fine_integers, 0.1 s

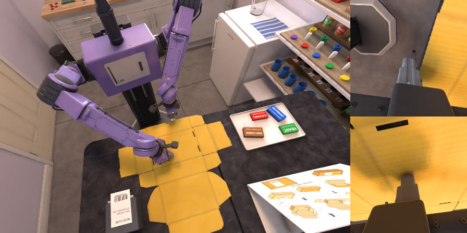R 559 24 19, 6 37 -93, -99 15 0, 0. L 359 116 13, 1 0 -100, 99 -14 1, 0. Base. Camera 803 0 760, -50 15 -85, 40 91 -7
55860,2446,1911,-18446,21393,3578,0,35935,11566,1325,23730,20523,51,0,0,0,0

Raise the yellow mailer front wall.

55880,2449,807,-18494,21463,3616,0,36959,11462,1315,23741,20534,23,0,-3,0,-3
